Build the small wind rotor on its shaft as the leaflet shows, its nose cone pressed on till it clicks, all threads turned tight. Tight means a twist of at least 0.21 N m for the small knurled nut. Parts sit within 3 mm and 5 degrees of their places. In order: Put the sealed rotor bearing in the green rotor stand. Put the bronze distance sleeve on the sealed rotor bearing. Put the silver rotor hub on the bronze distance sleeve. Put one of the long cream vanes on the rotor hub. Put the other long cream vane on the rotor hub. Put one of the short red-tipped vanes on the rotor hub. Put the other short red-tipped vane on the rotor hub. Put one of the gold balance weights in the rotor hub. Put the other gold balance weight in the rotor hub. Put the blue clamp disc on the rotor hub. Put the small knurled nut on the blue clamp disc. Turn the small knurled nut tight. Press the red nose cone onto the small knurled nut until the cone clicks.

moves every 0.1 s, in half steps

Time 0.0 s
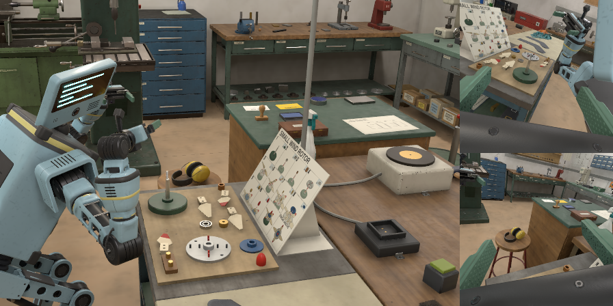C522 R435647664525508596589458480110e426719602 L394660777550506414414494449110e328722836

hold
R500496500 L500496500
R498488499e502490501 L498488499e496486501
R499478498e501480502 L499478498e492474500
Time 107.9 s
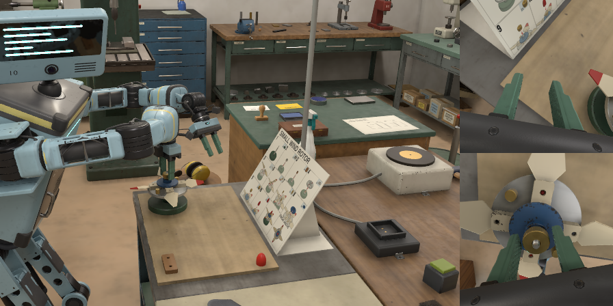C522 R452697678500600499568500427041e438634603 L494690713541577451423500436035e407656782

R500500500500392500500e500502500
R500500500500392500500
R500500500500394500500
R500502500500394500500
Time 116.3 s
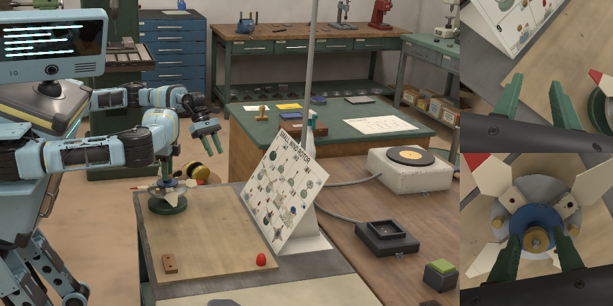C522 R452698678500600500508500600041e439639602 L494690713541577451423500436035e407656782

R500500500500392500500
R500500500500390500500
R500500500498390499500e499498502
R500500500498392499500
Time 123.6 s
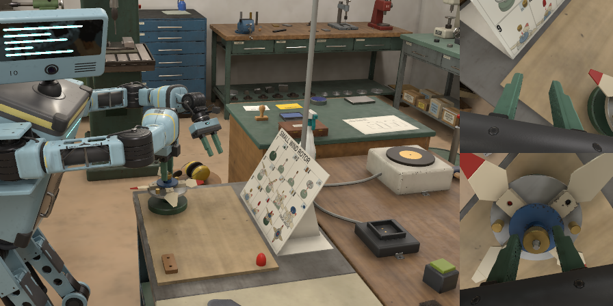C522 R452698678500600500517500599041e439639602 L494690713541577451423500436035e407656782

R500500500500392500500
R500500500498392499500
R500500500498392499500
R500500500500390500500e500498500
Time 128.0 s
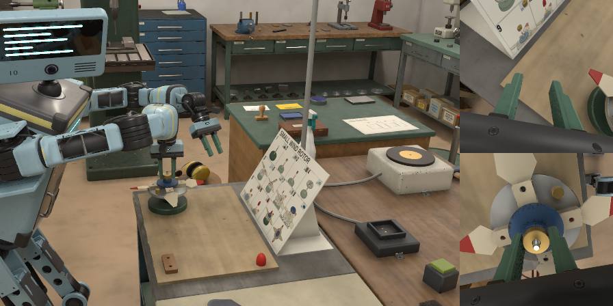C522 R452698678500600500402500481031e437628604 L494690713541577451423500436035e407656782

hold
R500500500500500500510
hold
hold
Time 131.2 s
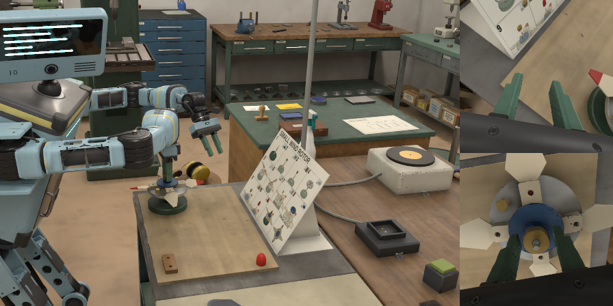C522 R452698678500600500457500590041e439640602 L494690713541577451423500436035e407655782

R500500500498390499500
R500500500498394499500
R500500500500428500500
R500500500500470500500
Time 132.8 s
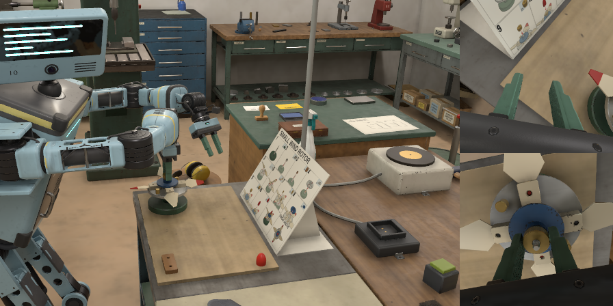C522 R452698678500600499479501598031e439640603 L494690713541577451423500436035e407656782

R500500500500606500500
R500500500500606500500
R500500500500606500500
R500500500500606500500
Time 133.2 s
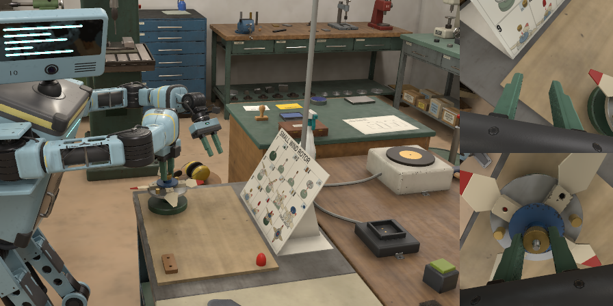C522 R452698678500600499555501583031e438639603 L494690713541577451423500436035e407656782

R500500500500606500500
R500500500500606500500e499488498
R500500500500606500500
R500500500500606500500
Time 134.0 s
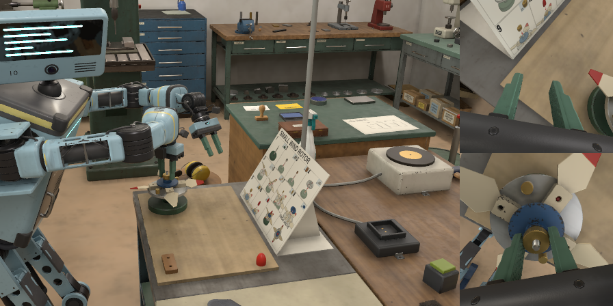C522 R452698678500600499583500444031e438636603 L494690713541577451423500436035e407656782

R502500501500604500500
R502500501500604500500
R502500501500586500500
R502500501501560498500
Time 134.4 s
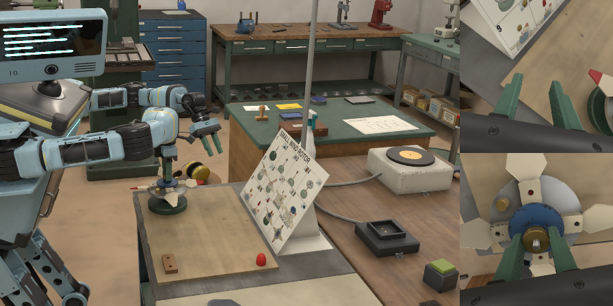C522 R452699678500600499529500404031e438635603 L494690713541577451423500436035e407656782

R502500501501546498500e498488499
R502500501500542500500
R502500501500542500500
R502500501500542500500
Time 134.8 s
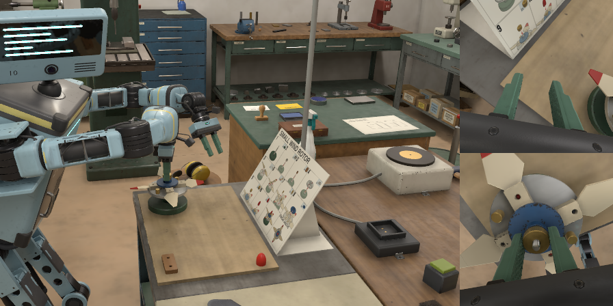C522 R452699678500600500497499400031e438633603 L494690713541577451423500436035e407656782

R502500501500540500500
R502500501500540500500
R502500501500542500500
R502500501500542500500
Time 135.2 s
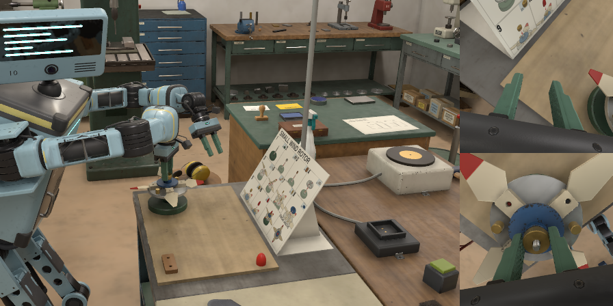C522 R452699678500600500467499405032e438632603 L494690713541577451423500436035e407656782

R500500500500534500500
R499500502500522500500
R499500502500516500500
R499500502500514500500
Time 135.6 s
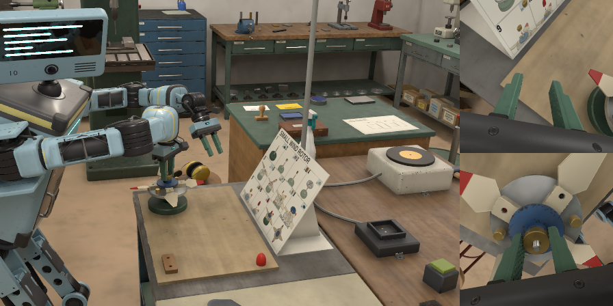C522 R452699678500600499452499412031e438632604 L494690713541577451423500436035e407656782

R500500500500514500500
R500500500500514500500
R500500500500524500500
R499500502500534500500
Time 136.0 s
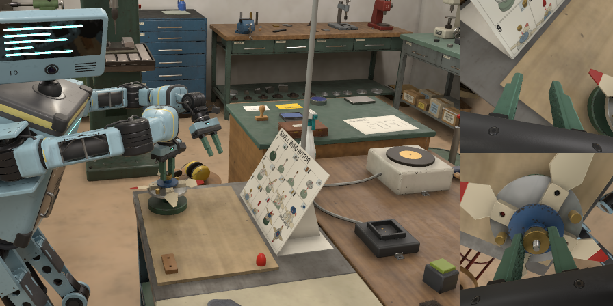C522 R452699678500600499440499420031e437631604 L494690713541577451423500436035e407656782

R499500502500532500500
R499500502500522500500
R500500500500516500500
R500500500500516500500
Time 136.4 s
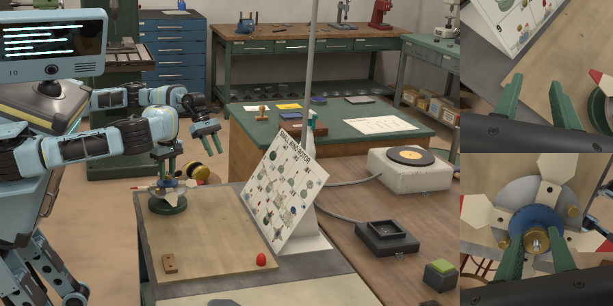C522 R452699678500600499428499431031e437631604 L494690713541577451423500436035e407656782

R500500500500516500500
R500500500500516500500
R499500502500516500500
R500500500500516500500
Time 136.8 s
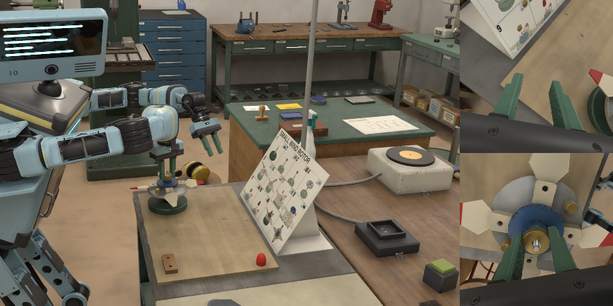C522 R452699678500600499421499439031e437631604 L494690713541577451423500436035e407656782

R500500500500516500500
R500500500500516500500
R500500500500494500500
hold
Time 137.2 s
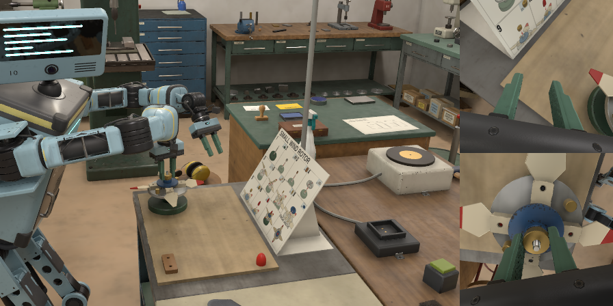C522 R452699678500600499419499441031e437630604 L494690713541577451423500436035e407656782

hold
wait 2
R500500500500498500511
hold
hold
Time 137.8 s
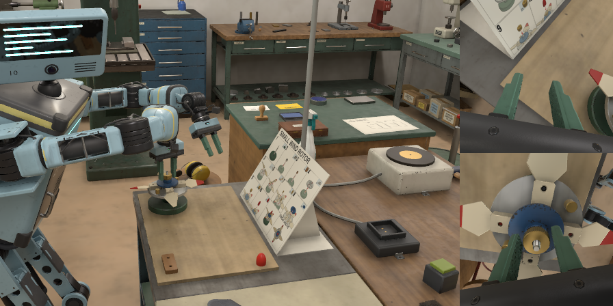C522 R452699678500600499420499440042e437631604 L494690713541577451423500436035e407656782

hold
R500492500
R500478500
R506472494
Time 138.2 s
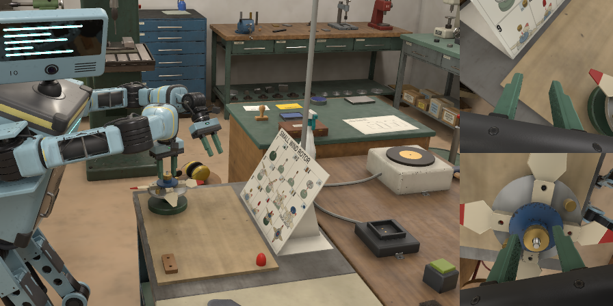C522 R452696678500600499420499440042e437629604 L494690713541577451423500436035e407656782

R514478481
R532486462497494497500
R553494437492484493500
R571504417487474488500
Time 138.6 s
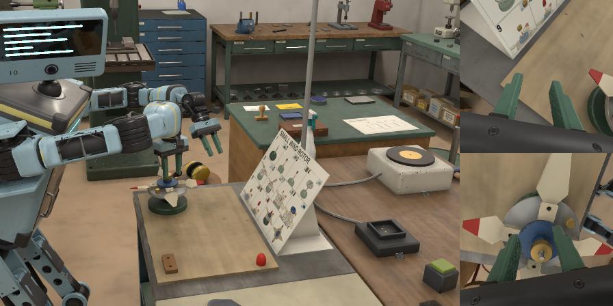C522 R458693670502600496424499435042e437627598 L494690713541577451423500436035e407656782

R581510405486466485500
R584514402485462481500
R587516401484460478500
R588518401484458476500
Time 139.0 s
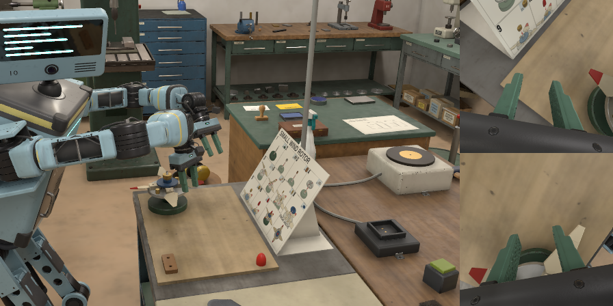C522 R476696649517598488444500417042e437627585 L494690713541577451423500436035e407656782

R590520404487456475500
R587522405490454472500e489502426
R587522405492454470500
R587520407494456471500
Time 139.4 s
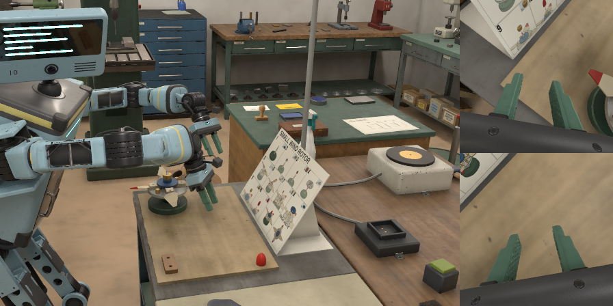C522 R495701627540591490475500403042e435628569 L494690713541577451423500436035e407655782

R586524409496456472500
R586522409498458472500
R586522409502460473500e477530432
R583522412503464476500
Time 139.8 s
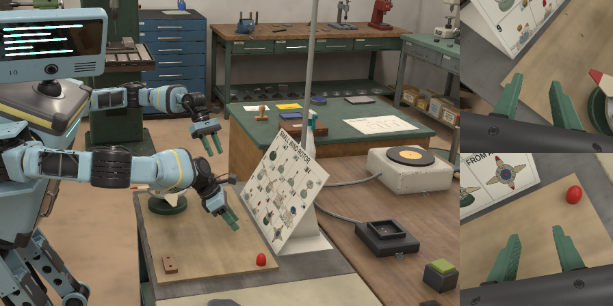C522 R513706607558581504507500400042e430635553 L494690713541577451423500436035e407656782

R577520419504468478500
R562518433503476484500
R544518451503488490500
R527512473501496496500
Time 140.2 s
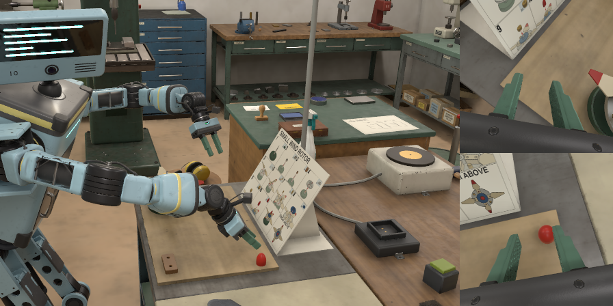C522 R526710592565574516524500403042e427642547 L494690713541577451423500436035e407656782

R511506491501498498500
hold
R500500500
hold
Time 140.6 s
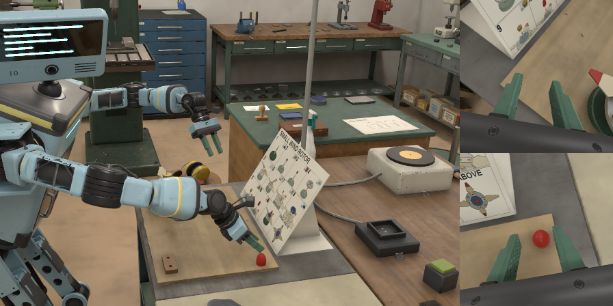C522 R527711591566573517525500403042e428643548 L494690713541577451423500436035e407656782

R506506500
R514516502500502500500
R515528505
R516534503
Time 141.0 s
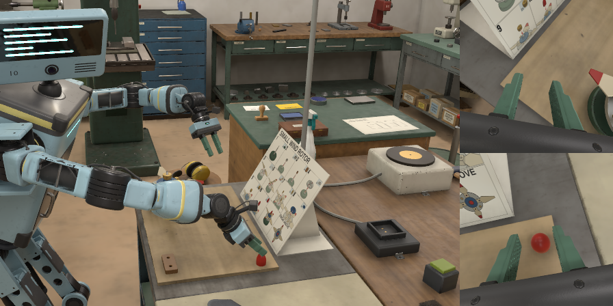C522 R530715592566573516525500403042e429645550 L494690713541577451423500436035e407656782

R512534502
R504528499502502501500
R500522500e503506509
R500518500500500500500
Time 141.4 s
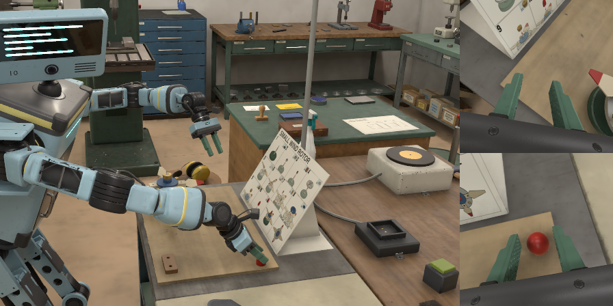C522 R531721592566573517524500403042e430649553 L494690713541577451423500436035e407656782

R499510502
hold
R500500500
hold
R500500500500500500460
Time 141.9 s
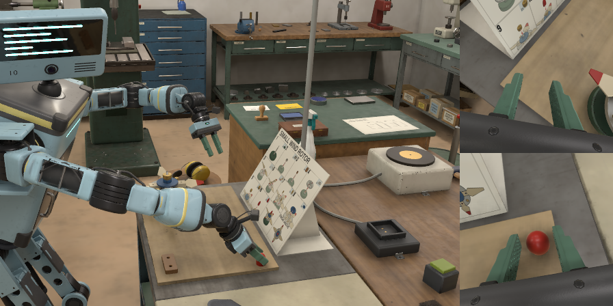C522 R531722592566573517524500403042e431649554 L494690713541577451423500436035e407655782

R500500500500500500460
R500500500500500500464
hold
hold
hold
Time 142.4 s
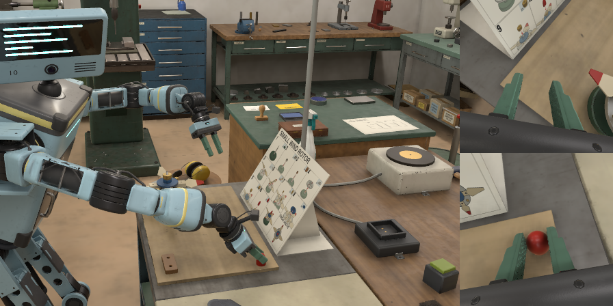C522 R531722592566573517524500403028e431649554 L494690713541577451423500436035e407655782

R496488505
R490478514500498500500
R472470531500494500500
R454468549500490500500
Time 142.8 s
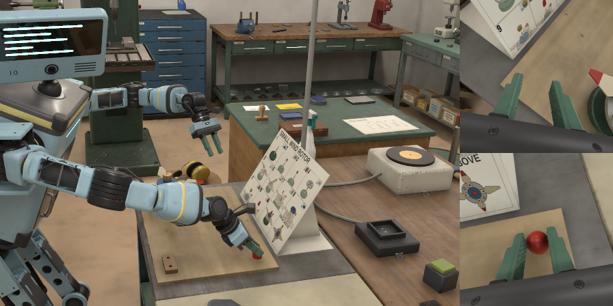C522 R526717597565573518527500404028e430646552 L494690713541577451423500436035e407655782

R437462569500484500500
R427458582502478501500
R421456589500476500500e491466487
R419458588499476502500e494464494
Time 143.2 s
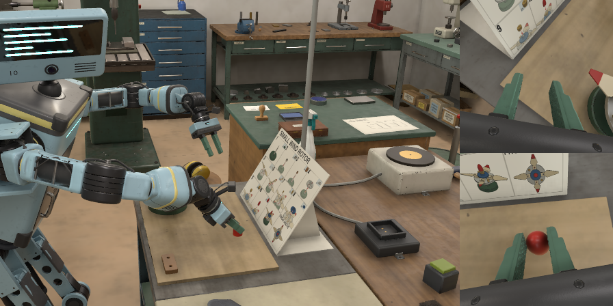C522 R511708614562573528541500409028e427640547 L494690713541577451423500436035e407656782

R418458590499474502500e498468501
R418456590500472500500e500470506
R418460590500472500500e503472511
R418458590500472500500e505472518
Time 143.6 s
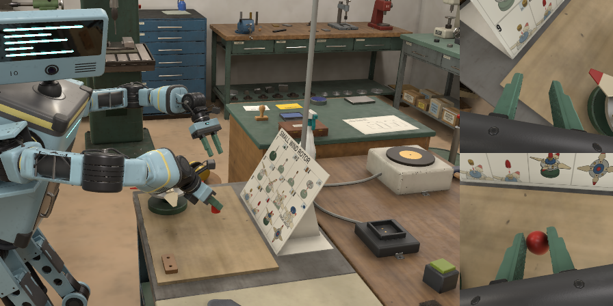C522 R494699634555573540559500419028e427633548 L494690713541577451423500436035e407656782

R418458590499472502500e507468525
R416462590501472502500e510472530
R416464590502474501500e511476533
R416466590500474500500e514476544
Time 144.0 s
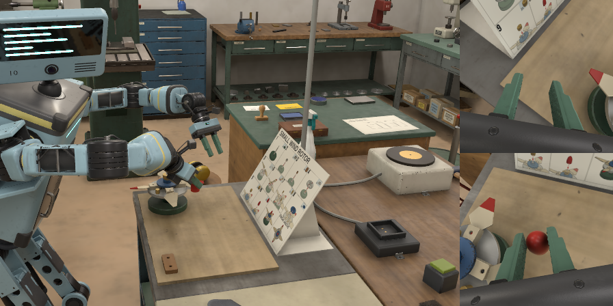C522 R476690654546573550574500432028e429627554 L494690713541577451423500436035e407656782

R416466590500474500500e514474550
R416472590499476502500e515480553
R421476587500480500500e515480561
R429486577500484500500
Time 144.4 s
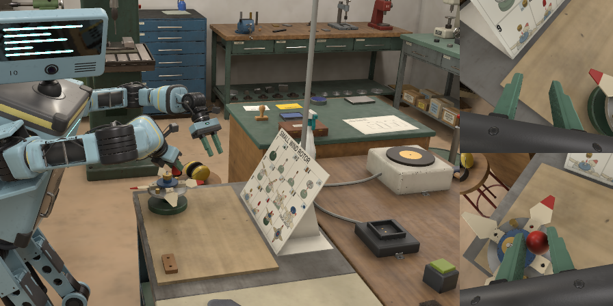C522 R459684673537573557584500445028e433622566 L494690713541577451423500436035e407656782

R445496558502490501500
R464506535502494501500
R485504516500498500500
R496502505
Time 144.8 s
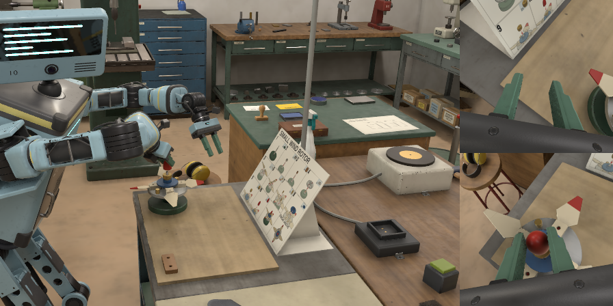C522 R453685680535573558586500448028e435623574 L494690713541577451423500436035e407656782

R500500500500500500500
hold
hold
R502502501
R502506501
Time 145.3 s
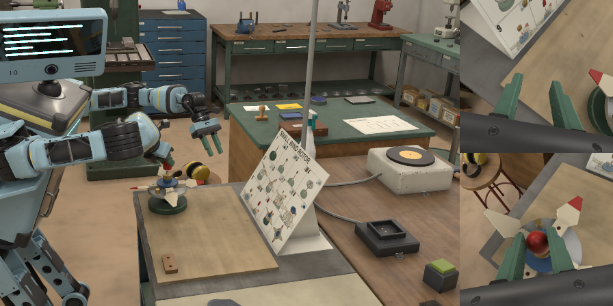C522 R453685680535573558586500449028e435623574 L494690713541577451423500436035e407655782

R500508500
R499508498
R499510498
R501510498
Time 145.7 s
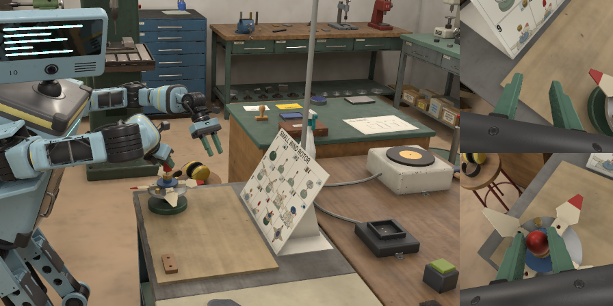C522 R453687680535573559586500449028e435624574 L494690713541577451423500436035e407655782

R500510500
R500508500
R500512500
R500510500e501502502
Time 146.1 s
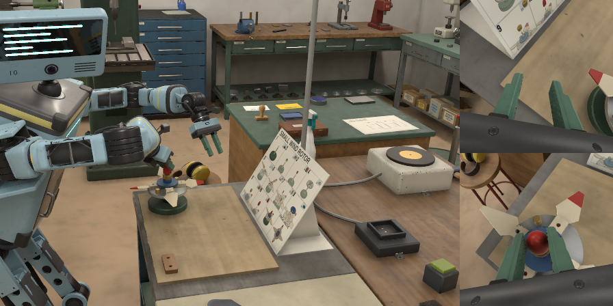C522 R453689680535573559586501449028e436626574 L494690713541577451423500436035e407655782

Re500498500
hold
hold
hold
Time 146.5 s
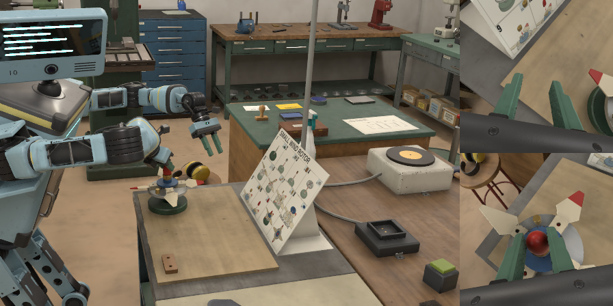C522 R453689679535573559586500449028e435626574 L494690713541577451423500436035e407655782

hold
R502506501
R502510501
R502514501
R502516501
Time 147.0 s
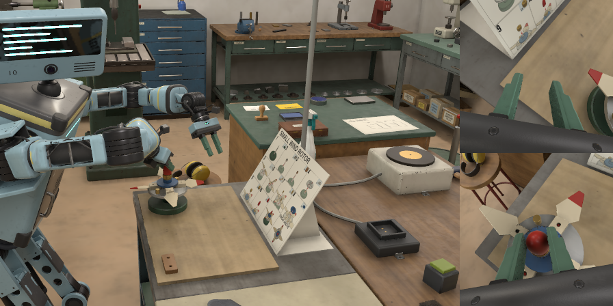C522 R453689679535573559586500449028e436626573 L494690713541577451423500436035e407655782

R502518501
R502520501
R502520501
R502522501
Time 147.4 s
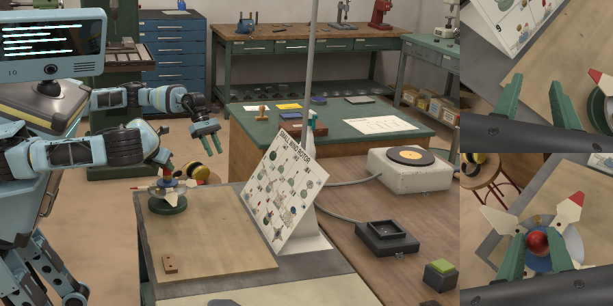C522 R452689679535572560586500449028e436627573 L494690713541577451423500436035e407655782

R502524501
R502526501
R502528501
R502530501
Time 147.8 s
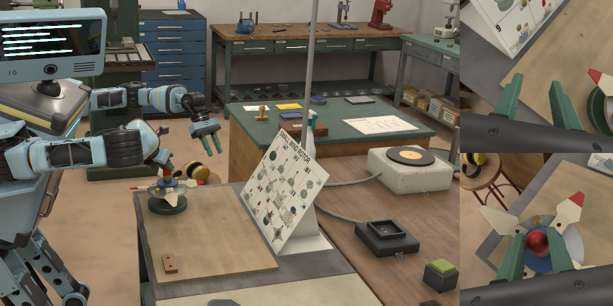C522 R452689679536572560586500449028e436628573 L493690713541577451423500436035e407655782

R504502501498500501500 L504502501
hold
hold
hold
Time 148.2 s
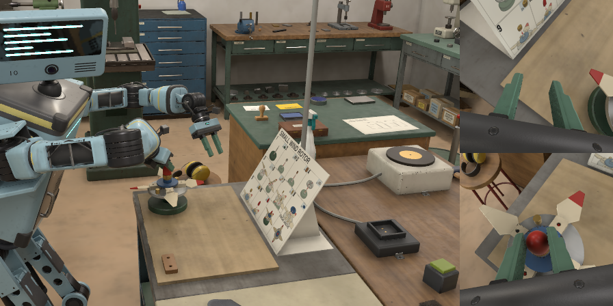C522 R452690679535572559586500449028e436627573 L494690713541577451423500436035e407656782

hold
hold
R502500501498502501500
R502496501
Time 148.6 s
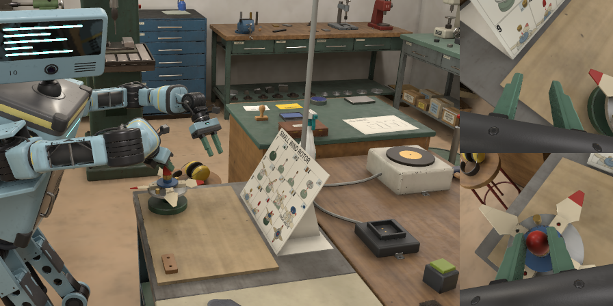C522 R452690679535573558586500448028e436627573 L494690713541577451423500436035e407656782

hold
hold
hold
R500500500500500500500
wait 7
